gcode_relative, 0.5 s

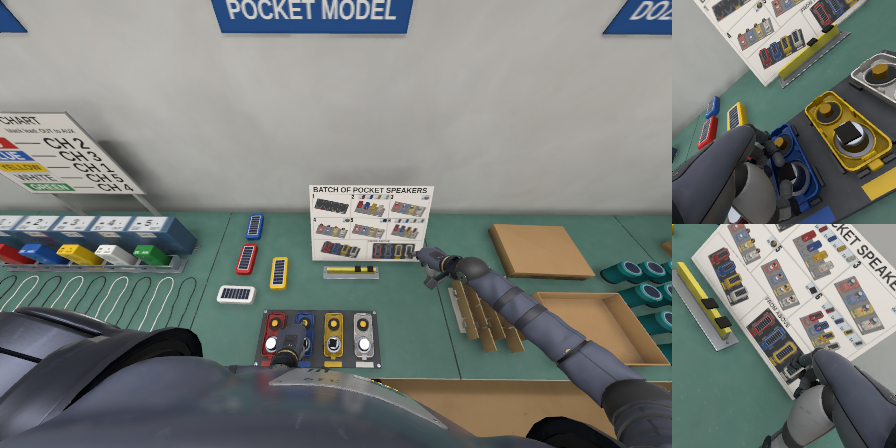R 492 -205 83, 0 0 -100, 84 55 0, 72, tips 15 -12 123, 16 106 124, 6 44 75, -10 40 66, -22 39 59. L 202 138 32, 0 0 -100, -98 -18 0, 9, tips 17 -29 106, 18 -62 108, 7 -44 66, -10 -41 59, -21 -41 54. Base. Camera 121 14 802, 57 11 -81, 20 -98 0

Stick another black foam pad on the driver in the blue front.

T1 G91 G1 X0.0 Y0.0 Z0.0 A0.0 B0.0 C0.0 S71.8
T2 G91 G1 X18.6 Y3.6 Z7.4 A0.0 B0.0 C0.0 S23.9
T2 M100 (thumb) -1.1 6.6 0.3
T2 M100 (index) -2.0 -9.5 0.0
T2 M100 (middle) 0.0 0.0 6.4
T2 M100 (ring) 0.3 2.6 4.2
T2 M100 (little) 0.1 1.5 5.4
